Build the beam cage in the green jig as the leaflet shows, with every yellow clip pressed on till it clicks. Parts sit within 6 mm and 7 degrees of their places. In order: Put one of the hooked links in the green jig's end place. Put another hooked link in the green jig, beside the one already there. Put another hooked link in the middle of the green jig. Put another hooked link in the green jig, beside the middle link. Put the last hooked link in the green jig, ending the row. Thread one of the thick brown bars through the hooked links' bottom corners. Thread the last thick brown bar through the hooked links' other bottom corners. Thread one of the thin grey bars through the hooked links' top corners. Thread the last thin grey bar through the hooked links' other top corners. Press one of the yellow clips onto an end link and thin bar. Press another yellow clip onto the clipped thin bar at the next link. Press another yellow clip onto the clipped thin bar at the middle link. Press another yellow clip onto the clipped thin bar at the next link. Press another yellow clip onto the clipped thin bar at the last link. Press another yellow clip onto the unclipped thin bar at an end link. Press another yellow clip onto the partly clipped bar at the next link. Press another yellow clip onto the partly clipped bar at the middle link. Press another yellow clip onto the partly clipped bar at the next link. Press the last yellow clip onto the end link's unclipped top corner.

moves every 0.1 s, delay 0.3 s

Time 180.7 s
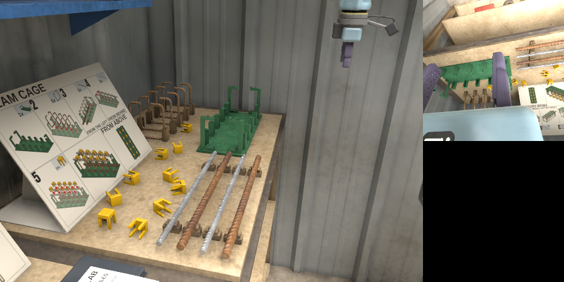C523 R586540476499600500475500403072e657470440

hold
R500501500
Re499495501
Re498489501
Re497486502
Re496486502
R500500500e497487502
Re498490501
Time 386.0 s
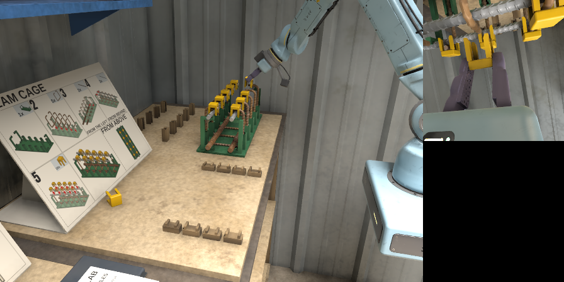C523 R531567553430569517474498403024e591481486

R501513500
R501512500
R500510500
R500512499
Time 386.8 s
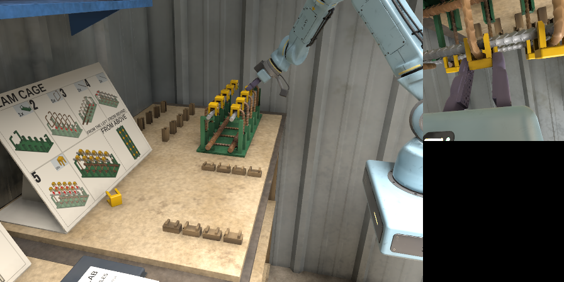C523 R531575553430569519473499404024e588484490

R500500501
R500498501
R500498501499500500500
hold
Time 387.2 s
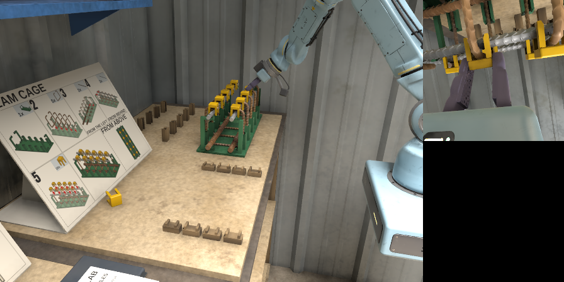C523 R531575553431570518473498404024e589484489

hold
R500499499500500500510
R500499499500500500509
R500499500
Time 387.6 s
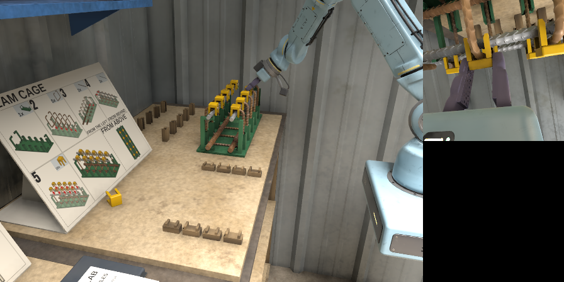C523 R531574553431570518473497404024e589484489

hold
hold
R500501498
R500502497
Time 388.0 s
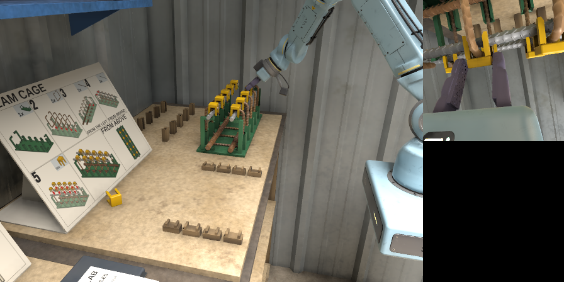C523 R531574553431570518473497404034e589483489

hold
hold
hold
R501493500
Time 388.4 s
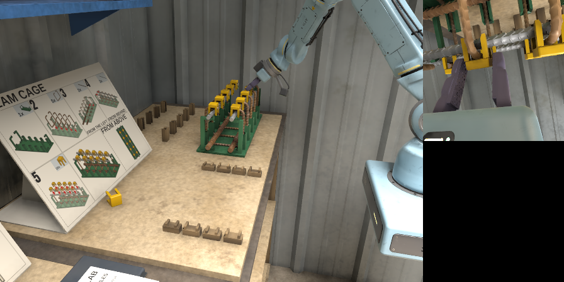C523 R531575553431570518473497404034e588483489

R502485499
R504477498501499499500
R504474496502498496503
R501480491504494489500
R496489485507489481500
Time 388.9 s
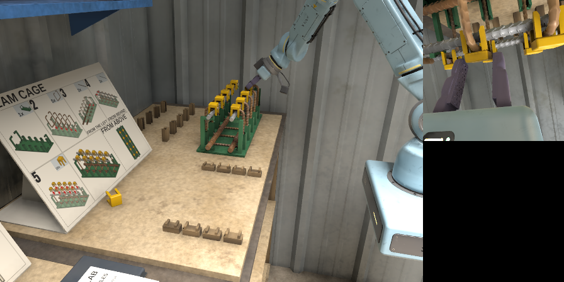C523 R532570552431570518473498404034e591480486

R491495478509486477500e480498470
R488497473509484475500
R483500464509480473500
R479502456508477471500
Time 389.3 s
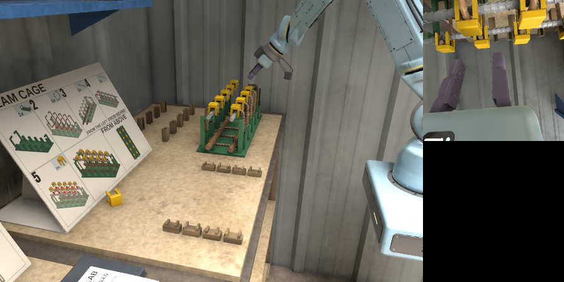C523 R532563547445582516486510402037e588477476

R475504450506476472500
R472506446505475474500
R471508445503474477500e473514467
R470509444502475480500e475516470
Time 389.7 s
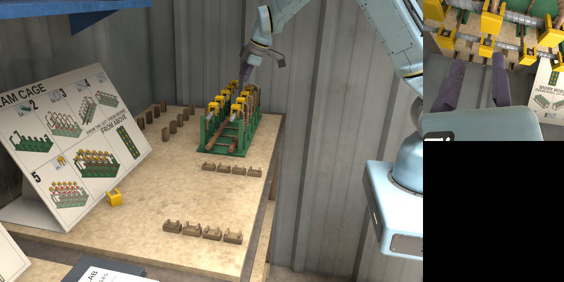C523 R524563530476596516523521405037e576480460

R469510445502476483500e478516472
R470511447501477486500e481516475
R469513445501477488500e482517475
R469514447501478491500e483517476
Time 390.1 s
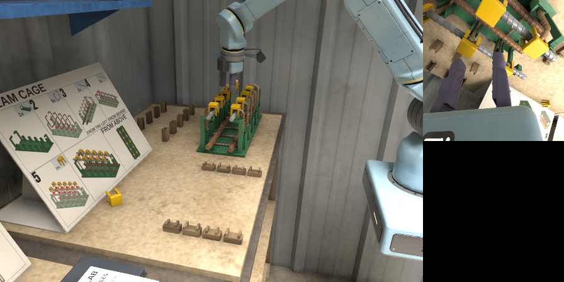C523 R511566506502599517562512422037e566486447

R469515448501479493500
R468517447502478494500
R467519448503478496500
R467519449503478498500
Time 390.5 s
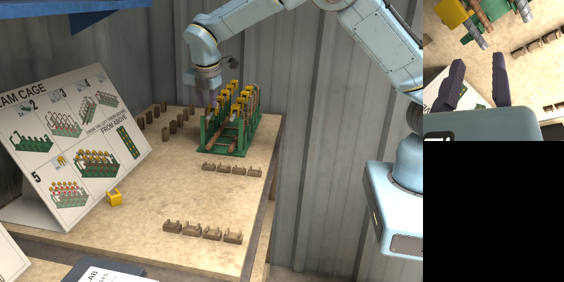C523 R498572483512597522586501449037e558494436

R467520450505478500500
R466521450506478501500e489526468
R466522451508477503500
R466523452511477505500
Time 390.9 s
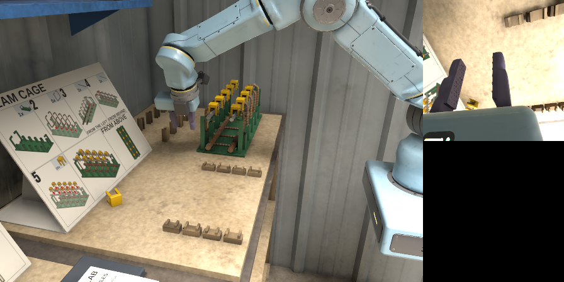C523 R483580460508595530598498480037e552503425

R465524453515475507500
R463526454519474508500
R467524462523476509500
R472521471525478510500
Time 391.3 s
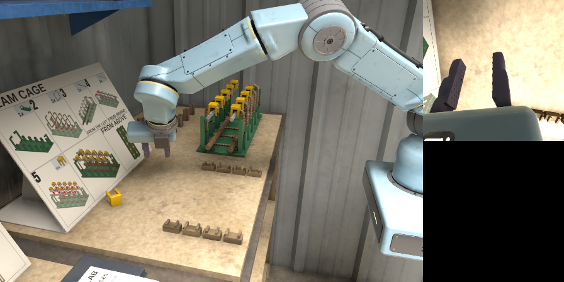C523 R468589438490589544599503515037e548517410

R479515481522483509500
R487510491516489506500
R493506497509495504500
hold
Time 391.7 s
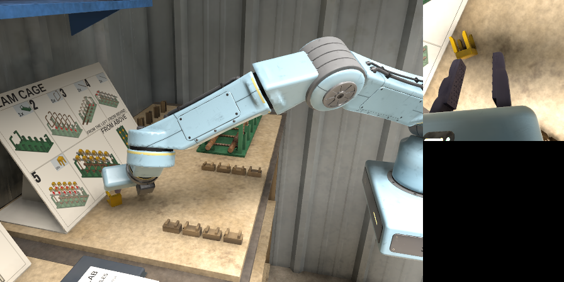C523 R455600422462567563587503549037e549535392

hold
hold
hold
R498503504500499500500
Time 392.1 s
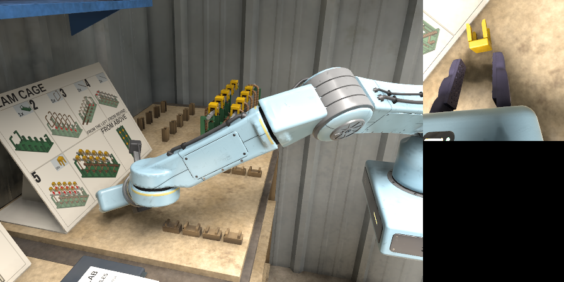C523 R452602421454558568583501555037e550539389

R495506507
R493509510
R491510511500499500500
R492508510
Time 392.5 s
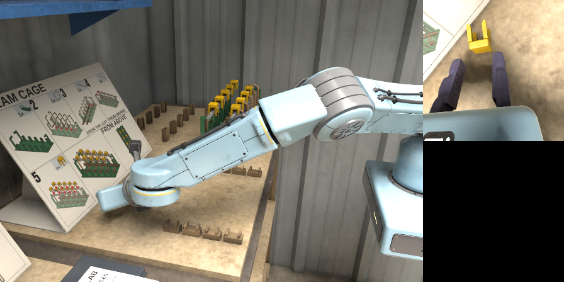C523 R452603422454558567583501556037e549540390

R493506507
hold
hold
hold
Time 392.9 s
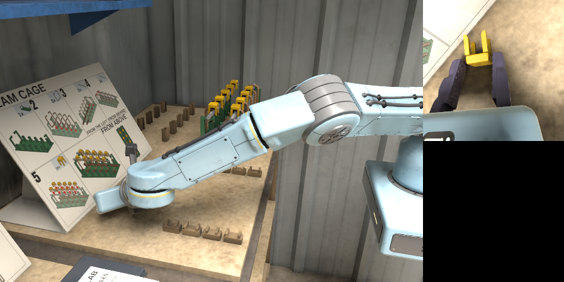C523 R448606426453558567583501556037e546544394

R500500500500500500463
hold
hold
hold
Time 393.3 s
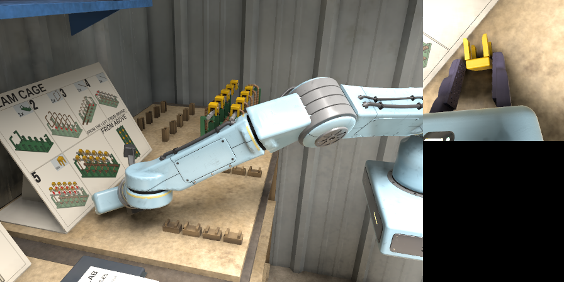C523 R448607426453558567583501556037e546544394

R499500500
hold
hold
hold
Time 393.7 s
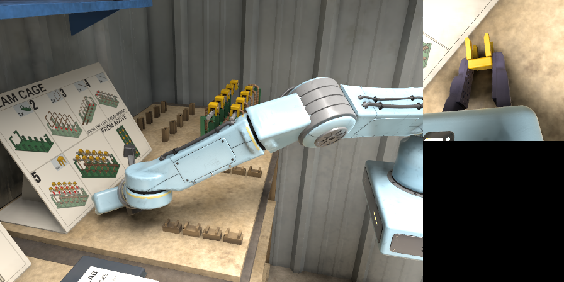C523 R448607426453558567583501556025e546545394

R500493500
R500485500
R502476502498502501500
R504472506494504501500
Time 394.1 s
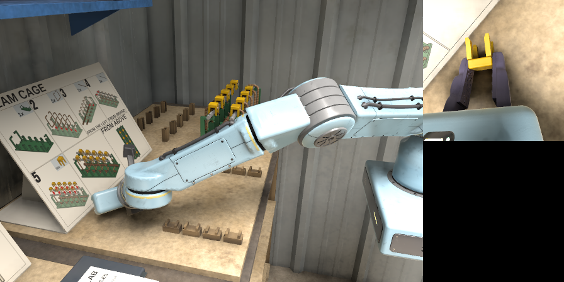C523 R447606426453558567583501556024e546544394

R511470517486509502500
R519472529480514503500e507452522
R526473539478517504500
R530474544478518503500
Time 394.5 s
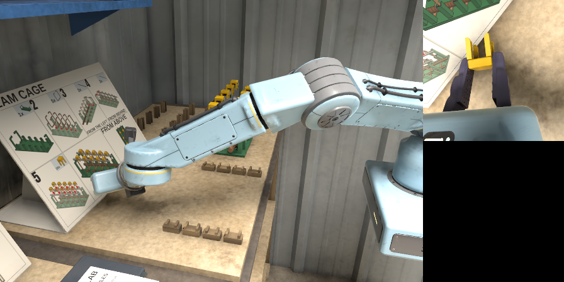C523 R450594430457564564586509550024e547532398

R532474549480518503500
R532475550483518503500
R532477549485518502500
R532479550486518502500
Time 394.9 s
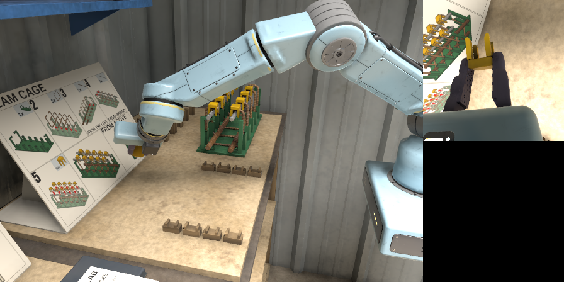C523 R463582449467580550595526520024e552509412

R533481552488518503500e516472534
R533482552489517503500e517476533
R533483552489517504500e517479534
R533484553490518504500
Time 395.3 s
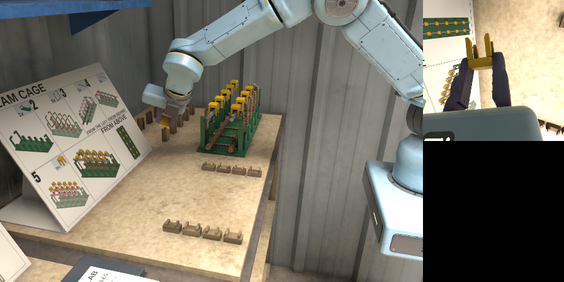C523 R477573471476589539594531488024e559494429

R533486553491518504500
R533488553491518505500
R533490553491519506500
R533491553491519506500
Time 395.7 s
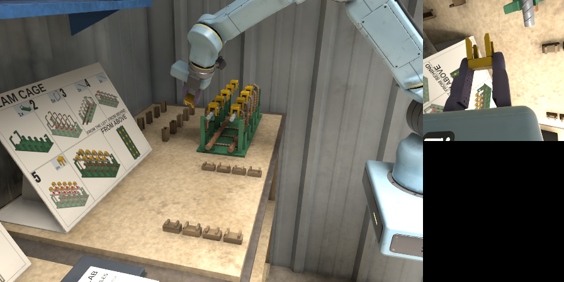C523 R492566495480593531585532458024e567485444

R532492554492519507500
R533494555492519508500e513496530
R533496554492519509500e512498530
R532498554491521510500e513500533
